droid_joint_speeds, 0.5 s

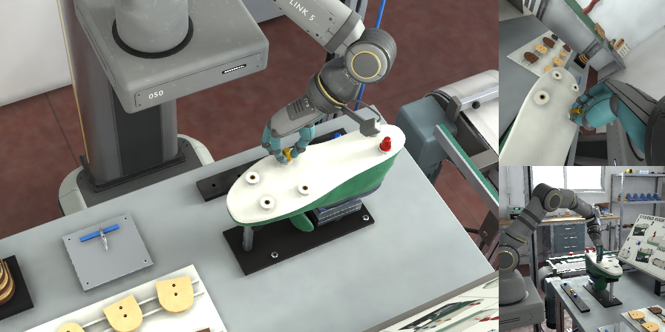R joints 4 33 34 85 -43 97 143, 467 60 198, 1 0 -100, -27 -96 0, 7, tips 14 28 104, 20 46 105, 4 49 106. Torso joints 571. Base. Camera 1105 -370 1223, -51 29 -81, 44 90 5

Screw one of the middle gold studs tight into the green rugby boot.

[0.07, -0.18, 0.07, 0.27, -0.14, -0.26, -0.33, 0.86, 0.000, -0.023, 0.006, 0.001, 0.013, 0.003, 0.000, 0.024, 0.011, 0.000, 0.000, 0.000, 0.000]
